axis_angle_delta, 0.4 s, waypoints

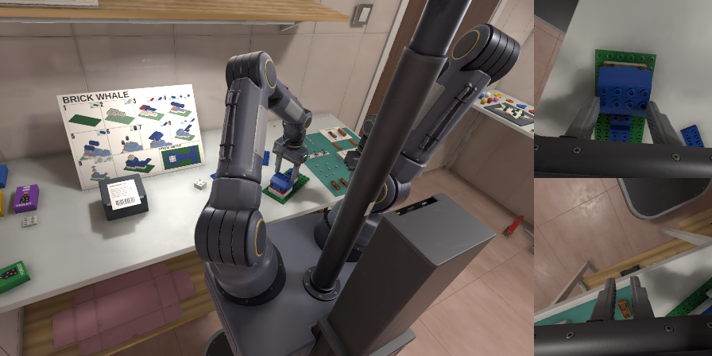R 230 -328 923, 0 0 -100, 32 95 0, 17. L 396 -162 882, 0 0 -100, 90 43 0, 57. Base. Camera -280 375 1551, 64 -44 -63, -47 -87 13

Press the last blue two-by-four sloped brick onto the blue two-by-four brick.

right position: 0.2 -0.1 -0.1; rotation: 0.68 0.74 0.01 0.1
left position: 0.0 0.0 0.0; rotation: 0.76 0.64 0.04 0.5; gripper: 7.2
